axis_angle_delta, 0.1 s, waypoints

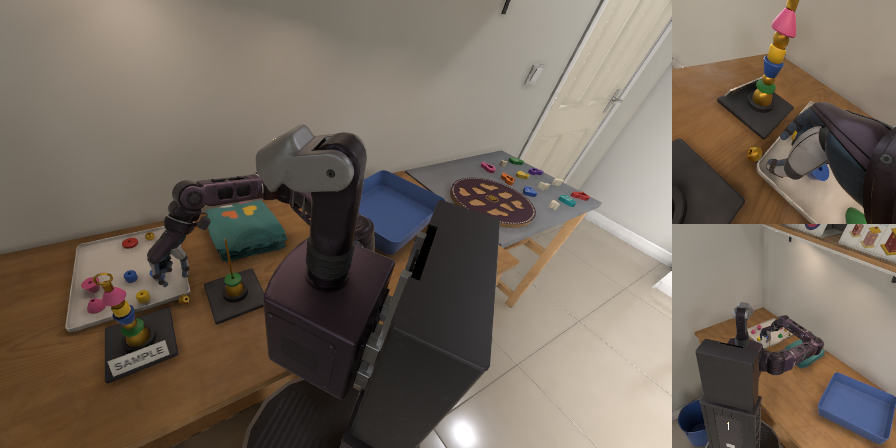R 440 1 66, -28 11 -95, 39 92 0, 20, tips 12 17 104, 12 62 106, 6 37 63, -8 34 55, -18 33 50. Base. Camera -62 280 656, 28 -72 -63, -90 -43 10

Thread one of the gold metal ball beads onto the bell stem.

position: 0.2 0.1 -0.7; rotation: 0.10 -0.93 -0.35 0.3; gripper: 2.0; thumb: 0.0 -0.1 0.0; index: 0.0 0.0 0.0; middle: 0.0 0.0 0.0; ring: 0.0 0.0 0.0; little: 0.0 0.0 0.0
base: 0.1 0.0 0.0
